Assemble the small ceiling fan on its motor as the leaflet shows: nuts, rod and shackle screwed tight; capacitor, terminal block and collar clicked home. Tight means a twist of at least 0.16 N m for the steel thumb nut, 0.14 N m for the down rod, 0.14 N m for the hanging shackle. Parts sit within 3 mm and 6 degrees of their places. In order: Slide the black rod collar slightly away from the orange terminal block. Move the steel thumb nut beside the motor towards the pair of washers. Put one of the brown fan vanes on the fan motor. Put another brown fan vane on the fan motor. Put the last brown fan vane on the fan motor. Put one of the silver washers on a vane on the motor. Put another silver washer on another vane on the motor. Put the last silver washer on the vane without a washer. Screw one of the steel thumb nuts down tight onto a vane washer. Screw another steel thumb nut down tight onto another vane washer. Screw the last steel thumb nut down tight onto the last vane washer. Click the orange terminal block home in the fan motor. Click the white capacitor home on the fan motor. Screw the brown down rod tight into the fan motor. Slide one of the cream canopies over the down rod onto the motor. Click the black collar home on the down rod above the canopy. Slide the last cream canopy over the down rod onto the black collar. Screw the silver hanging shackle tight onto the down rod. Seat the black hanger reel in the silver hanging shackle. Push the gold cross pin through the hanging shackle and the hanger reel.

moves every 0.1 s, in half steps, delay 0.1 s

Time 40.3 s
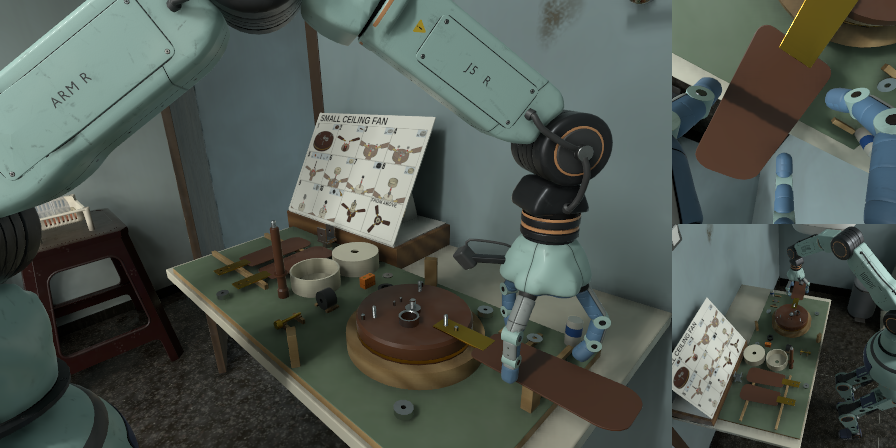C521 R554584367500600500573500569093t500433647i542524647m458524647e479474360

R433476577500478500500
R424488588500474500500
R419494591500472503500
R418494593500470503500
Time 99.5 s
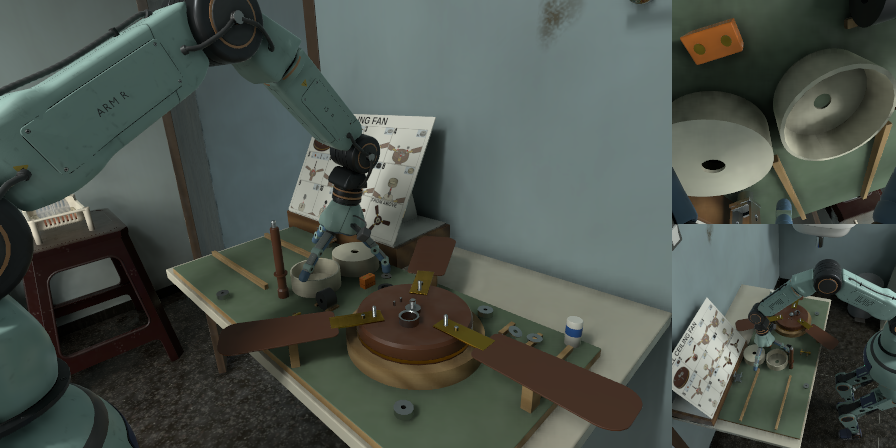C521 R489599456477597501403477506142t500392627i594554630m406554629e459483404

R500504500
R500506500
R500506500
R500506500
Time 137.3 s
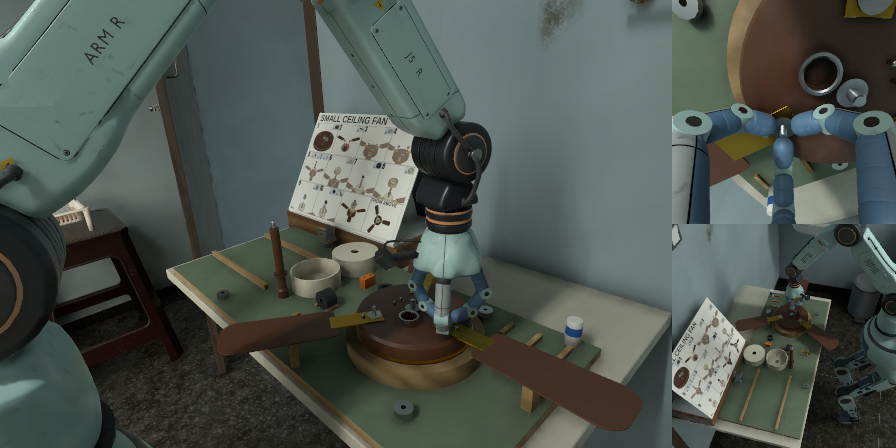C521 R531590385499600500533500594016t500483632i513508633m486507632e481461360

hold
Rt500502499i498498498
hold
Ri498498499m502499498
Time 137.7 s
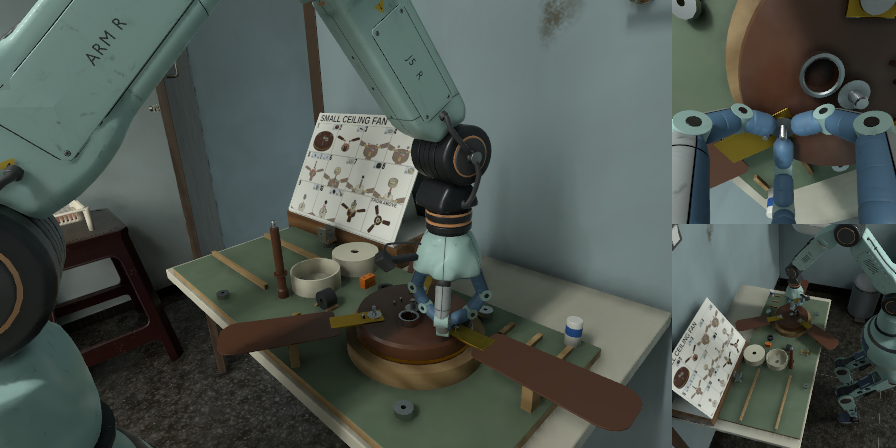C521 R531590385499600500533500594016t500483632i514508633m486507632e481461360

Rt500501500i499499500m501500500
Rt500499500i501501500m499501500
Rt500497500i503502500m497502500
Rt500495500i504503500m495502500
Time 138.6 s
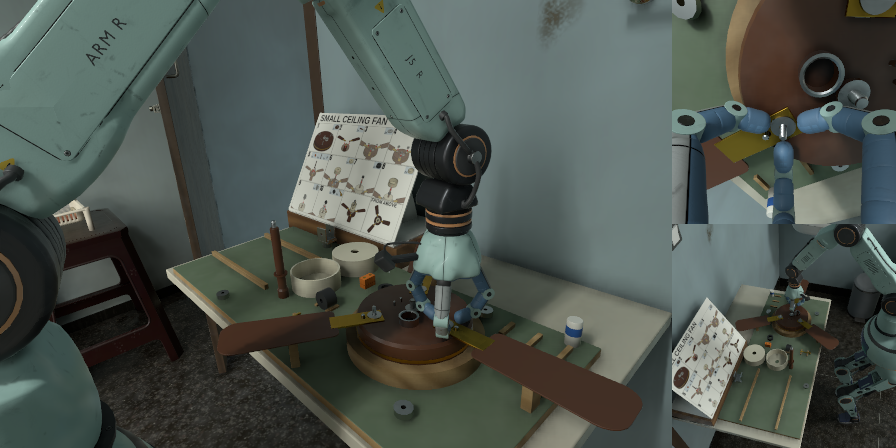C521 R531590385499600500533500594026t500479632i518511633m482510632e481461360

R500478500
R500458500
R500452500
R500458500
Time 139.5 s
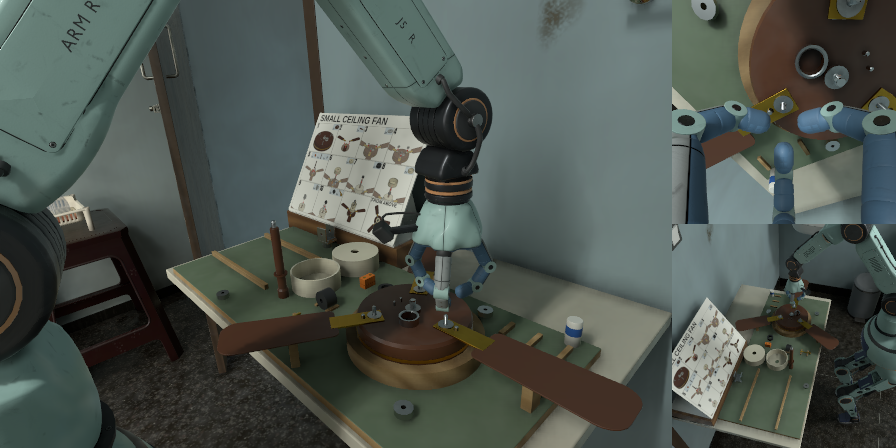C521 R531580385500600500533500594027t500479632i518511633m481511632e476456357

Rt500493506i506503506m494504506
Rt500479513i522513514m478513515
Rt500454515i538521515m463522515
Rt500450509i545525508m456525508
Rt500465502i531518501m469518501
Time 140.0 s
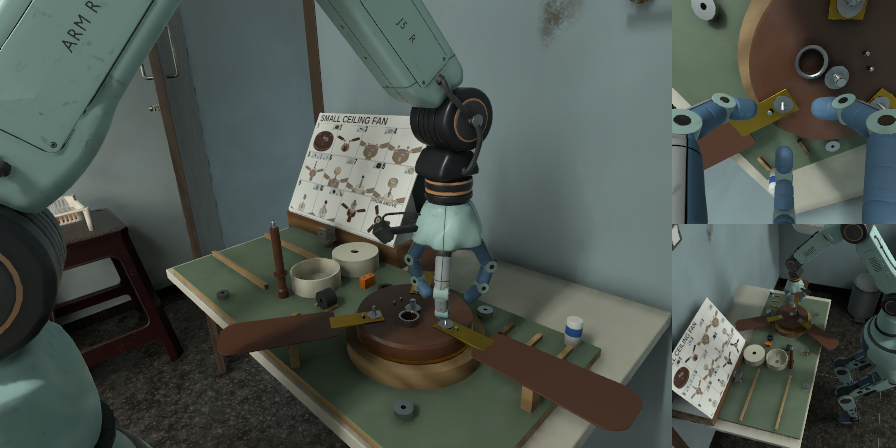C521 R531580385500600500533500594088t500447648i545526648m455526649e476456357

Rt500481497i519511497m481511497
Rt500492498
hold
hold
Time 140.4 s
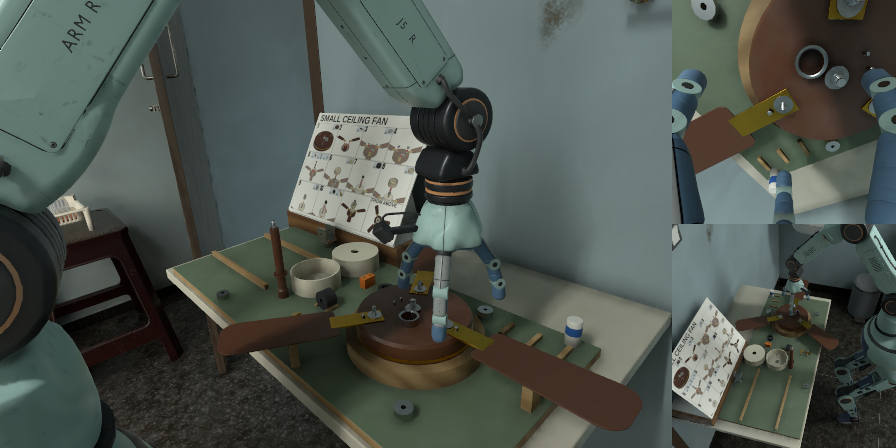C521 R531580385500600500533500594142t500419647i571541647m430541647e476456357

R492494488500496500500t500506500i495497500m505497500
R483490476500492500500t500513500i490494500m510494500
R475490467500488500500t500512500i490494500m510494500
R469494459500482500500t500509500i491495500m509495500
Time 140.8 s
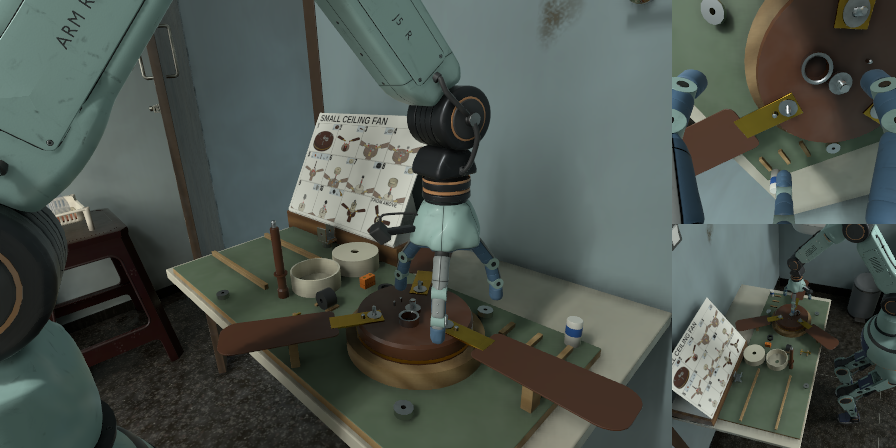C521 R529578382500600500530500596130t500427647i564537647m437537647e473453355

R464496453500478500500t500506500i491495500m509495500
R459500446500474500500t500505500i490495500m510494500
R458506443500470500500t500505500i491495500m509494500
R458514443499468502500t500506500i491495500m510494500
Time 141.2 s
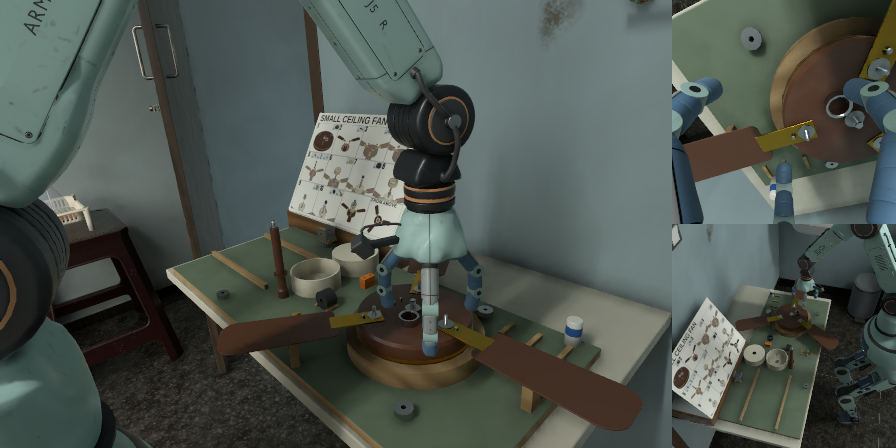C521 R521578371500600501512499599108t500436647i553531647m448530647e468448350

R462528451499470502500t500507500i491494500m510494500
R470540461500474500500t500508500i490494500m510495500
R480546474500478500500t500508500i490494500m510494500
R488544486500484500500t500508500i490494500m510494500
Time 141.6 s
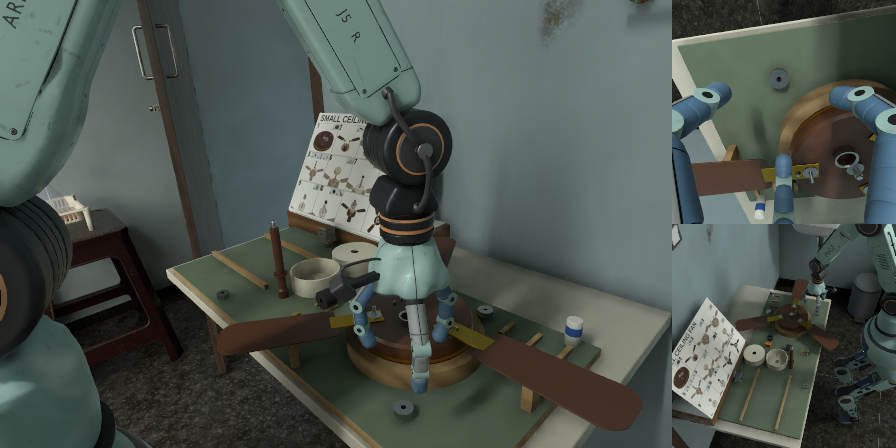C521 R513586361500600501489499599082t500445647i541523647m460523647e470449349

R495538493497488500500t500508500i489494500m511494500
R498530496498492499500t500509500i489494500m511494500
R500516500500496500500t500511500i489494500m511494500
R500506500t500512500i490494500m505497500
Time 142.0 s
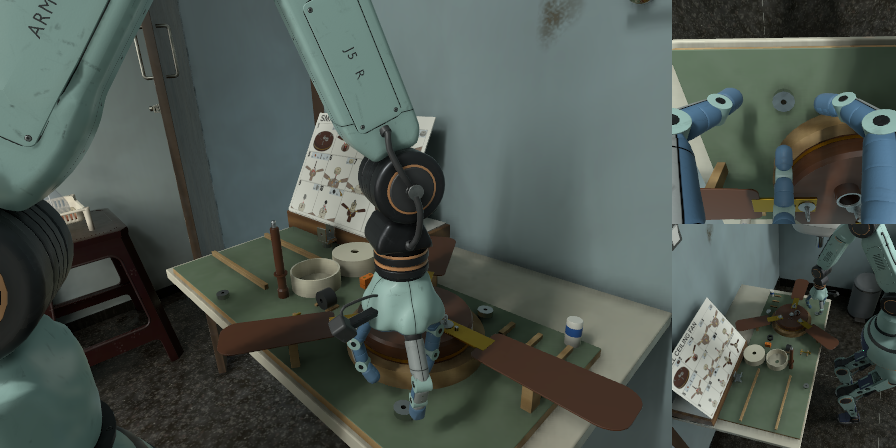C521 R512592360500600500482500598060t500454647i530517647m471517647e474452350

Rt500513500i495497500m505497500
Rt500513499i496498499
Rt500502499i496498499m504498499
Rt500504500i499499500m502499500
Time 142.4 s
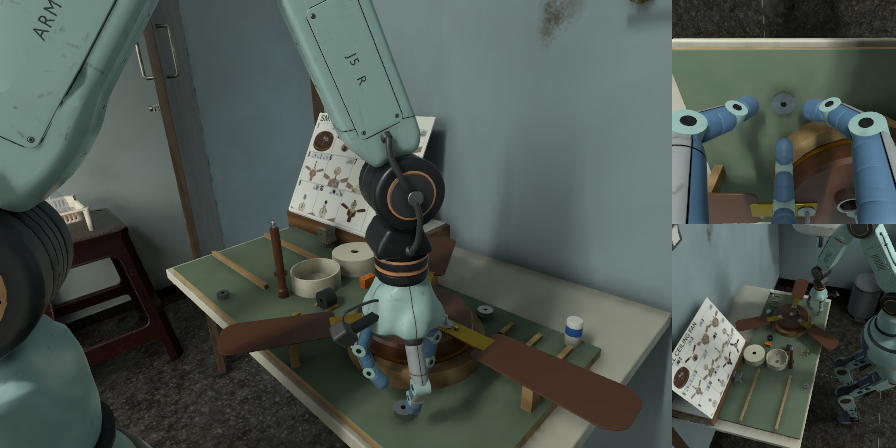C521 R512593360500600500482500598038t500470646i522513647m477513647e475452350

Rt500503500i497498499m504498499
Rt500508498i493496497m508495497
Rt500501500i499500500m501500500
Rt500502501i503502501m497501501
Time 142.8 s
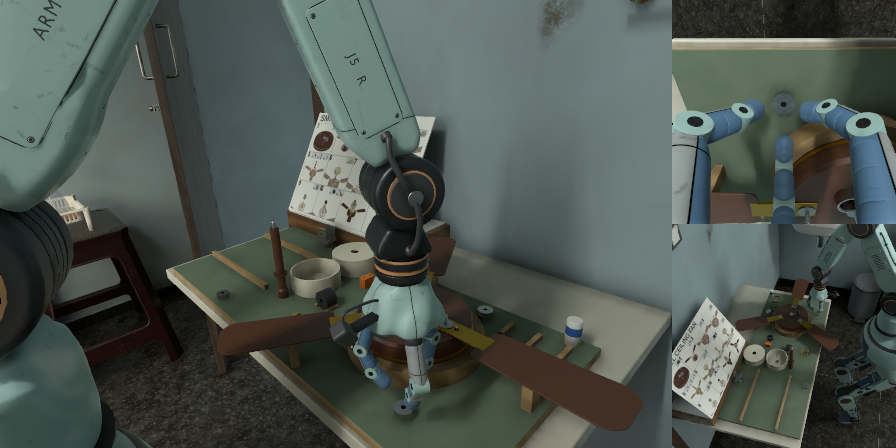C521 R512593360500600500482500598027t500475646i517510645m483510645e475452350

Rt500500501
hold
Rm499501500
hold
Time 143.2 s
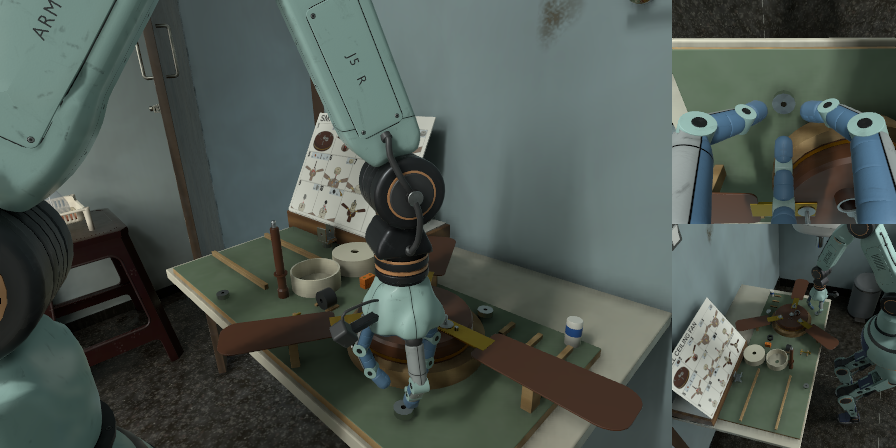C521 R512593360500600500482500598034t500475647i522513647m478512647e475452350

hold
R498520499
R497540497
R498544499
R498534499
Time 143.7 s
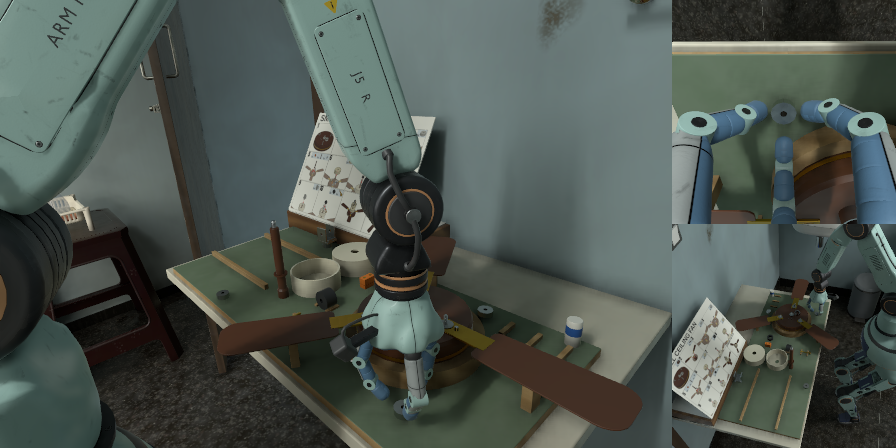C521 R512599359500600500482500598035t500475647i522513647m478513647e480456352

R498520499
hold
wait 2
Rt500505500i496497500m504497500
hold
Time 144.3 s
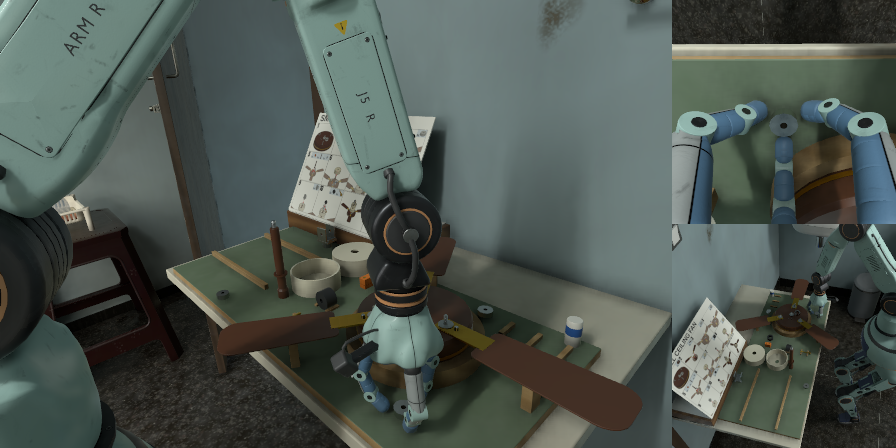C521 R512602359500600500482500598034t500475647i522513647m478513647e481458353

Rt500505500i496497500m504497500
Rt500505500i495498500m505498500
Rt500505500i495498500m505498500
Rt500501500i495498500m505498500
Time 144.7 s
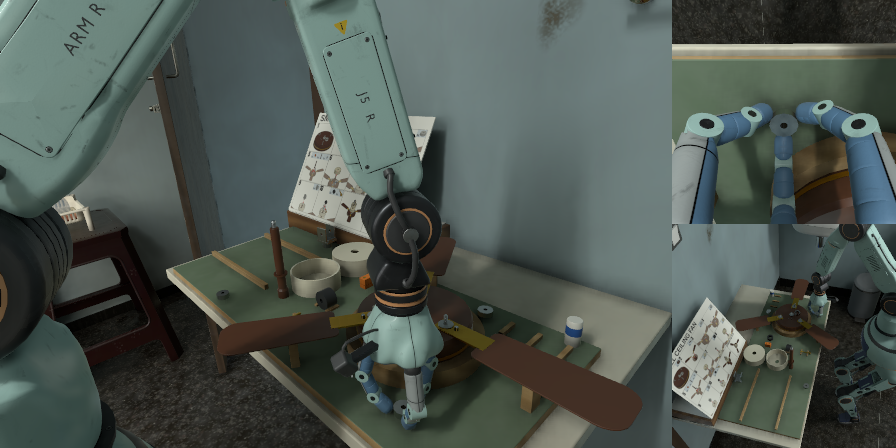C521 R512602359500600500482500598023t500481647i517510647m483510647e481458353

Rt500503499i496498498m504498498
Rt500507497i491495495m509495495
Rt500511495i487492492m514492492
Rt500512494i487492492m514492492
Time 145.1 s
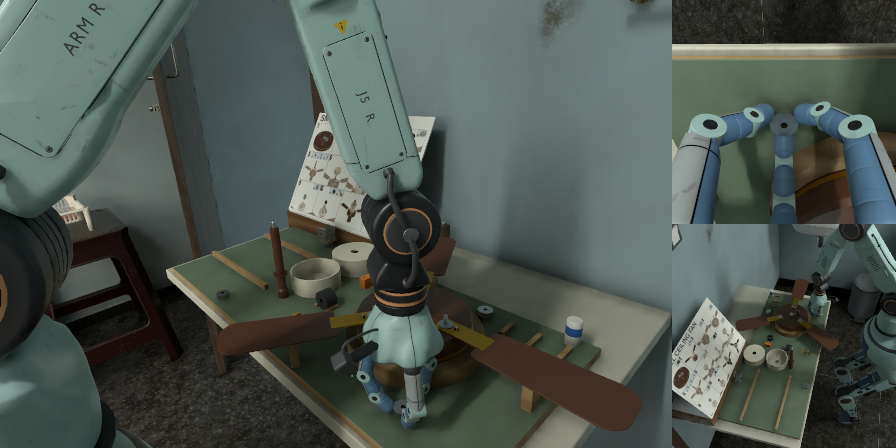C521 R512602359500600500482500598020t500482647i516509647m484509647e481458353

hold
Rt500511495m513493493
Ri487491493
Rt500510495m512492493
hold
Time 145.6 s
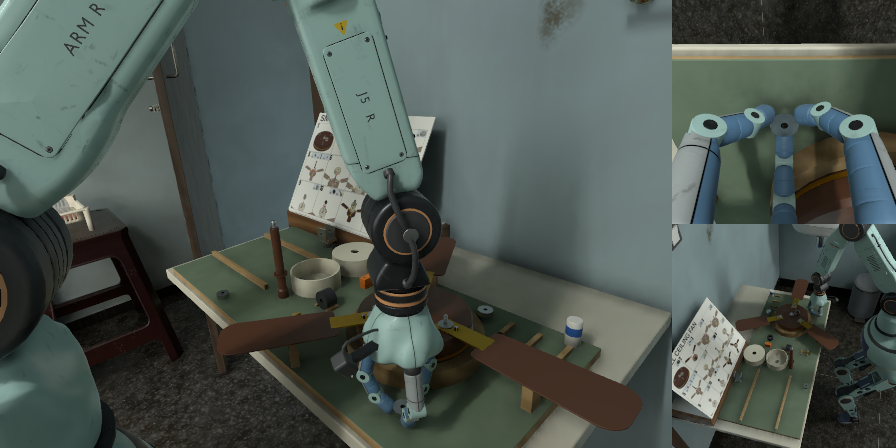C521 R512602359500600500482500598020t500482646i516509646m485509646e481458353

hold
R503472503500486500500
R507444508500470500500
R513430518500450500500
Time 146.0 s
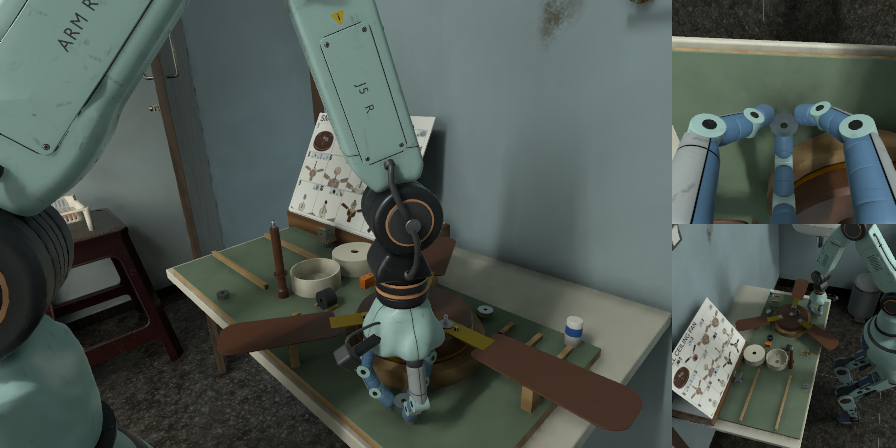C521 R513594360500600500467500595020t500482646i516509646m485508646e477454352

R522426530500432500500
R530428537502420501500
R531438541502418501500
R535452546500420500500
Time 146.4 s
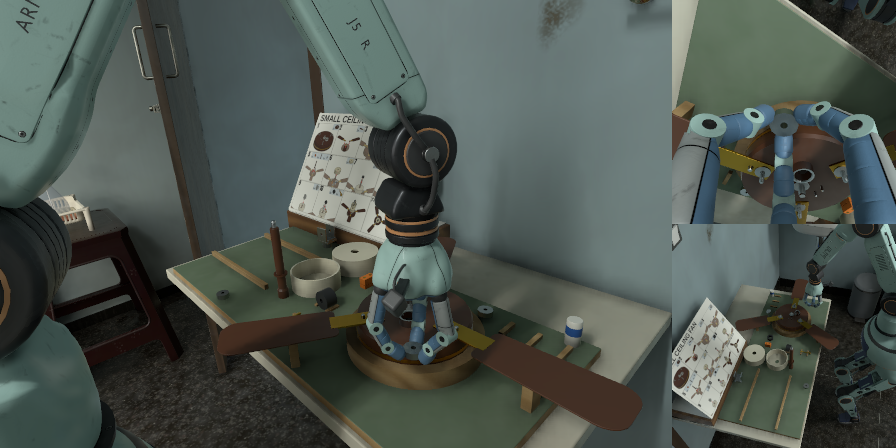C521 R518581367500600500425500566020t500482646i516509646m485508646e469449350

R540464553500418500500
R546482560500420500500
R548498562502426501500
R538514551502440501500
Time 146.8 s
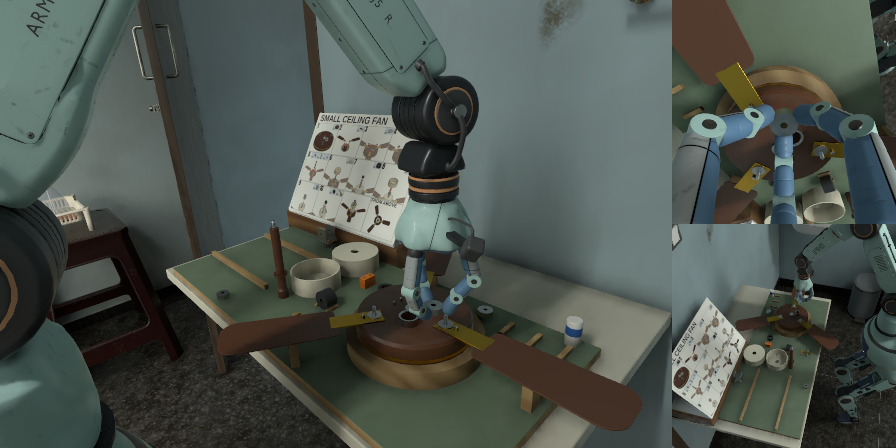C521 R527576380500600500401500512020t500482646i516509646m485508646e472452354

R527524537501458498500
R513520518501478498500
hold
R500500500
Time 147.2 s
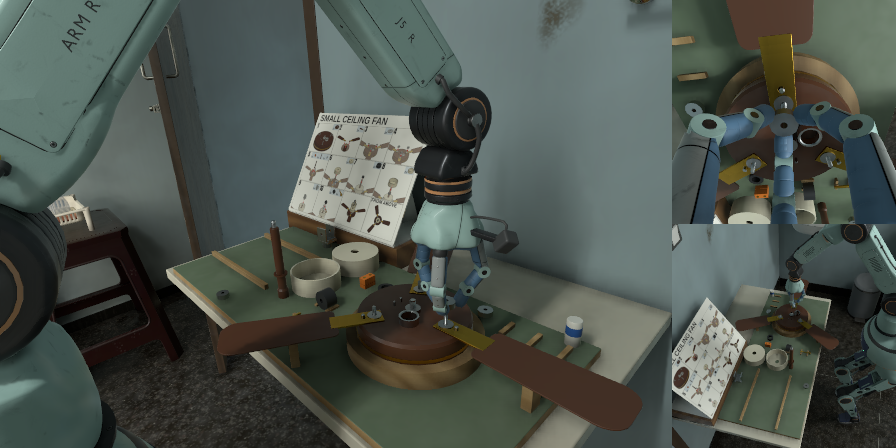C521 R531580385500600500400500492020t500482646i516509646m485508646e476456357

hold
R500500500
R501504498
R501508498
R500510500t500511495i488491493m511493494
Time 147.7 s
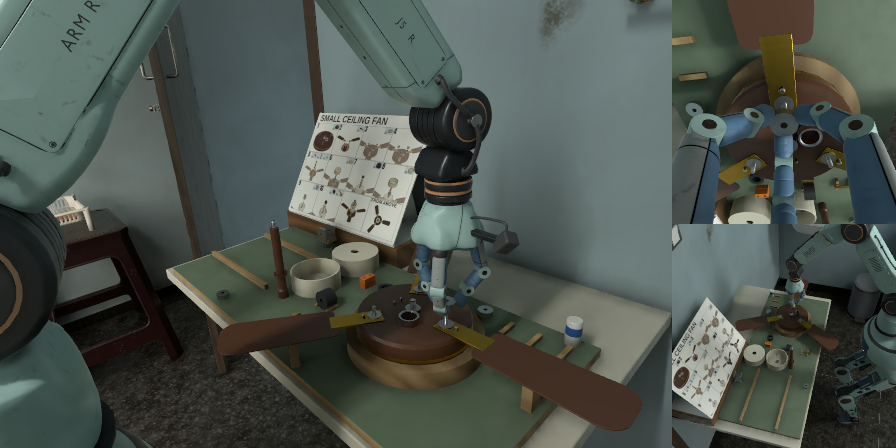C521 R531580385500600500400500492020t500482646i516509646m485508646e476456357

R498510499
R500510500
R500510500
R500510500
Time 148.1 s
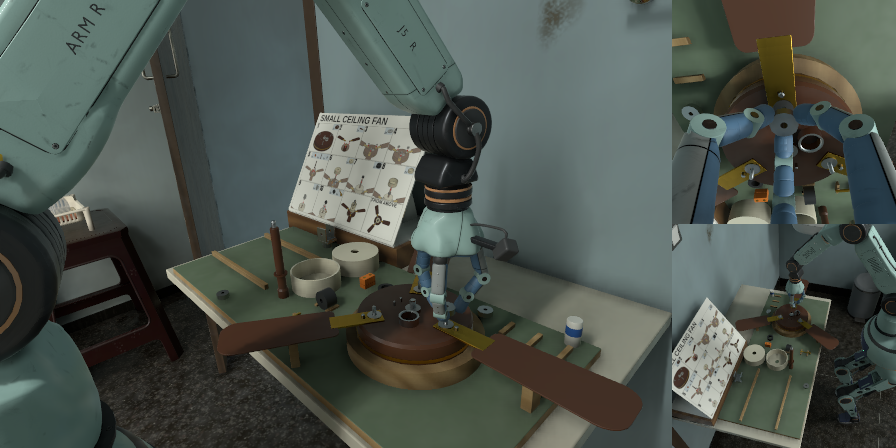C521 R531583385500600500400500492020t500482646i516509646m485508646e478457358

R500510500
R500510500
R500508500
R500506500
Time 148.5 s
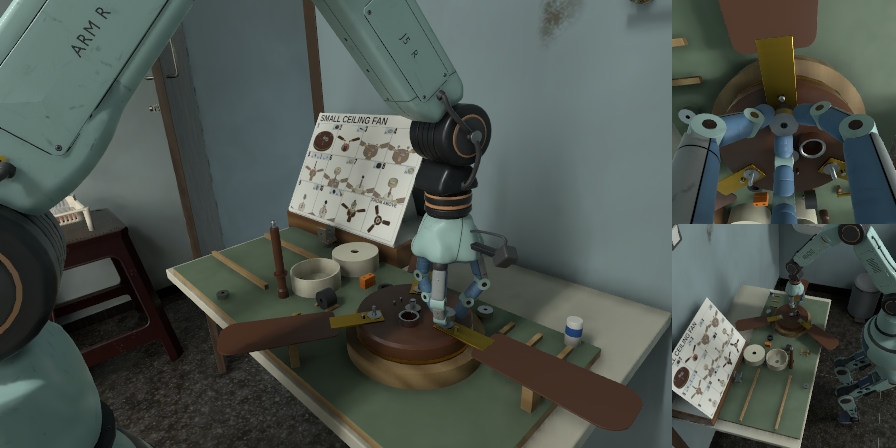C521 R531585385500600500400500492020t500482646i516509646m485508646e478458358

R500502500
hold
hold
R500500500500544500500
R501500498500590500500t500510495i489491494m510493494
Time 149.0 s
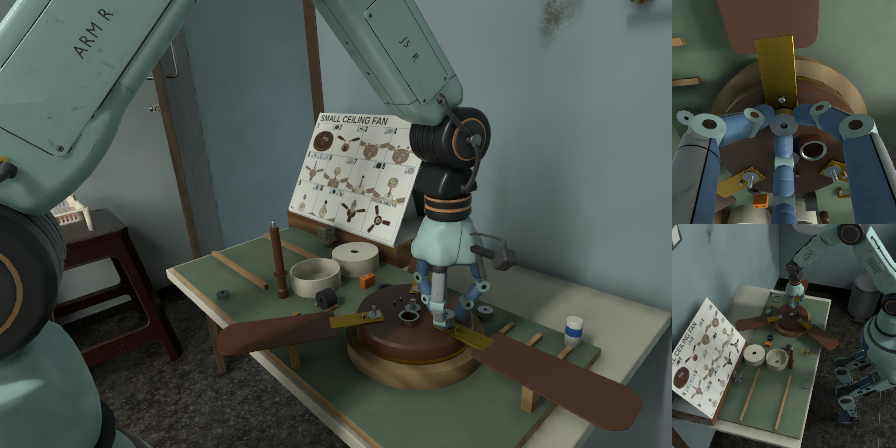C521 R531585385500600500400500496020t500482646i516509646m485509646e479458359

R501500498500608500500t500510496m510493495
R500500500498608499500i490492495m509492495
R500500500498608499500t500509496
R500500500500608500500i490493495
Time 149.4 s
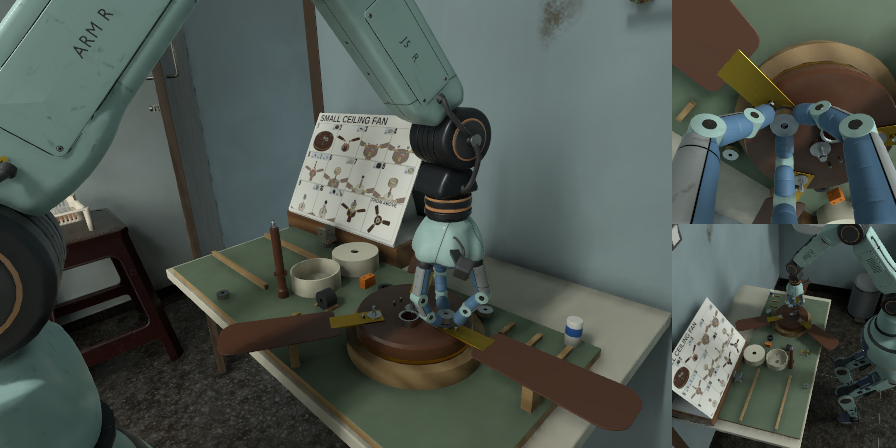C521 R531585385501600500427501569020t500482646i517508646m485509646e478458359

R498500499500608500500
R500500497500608500500
R498500499500610500500
R498500499500608500500
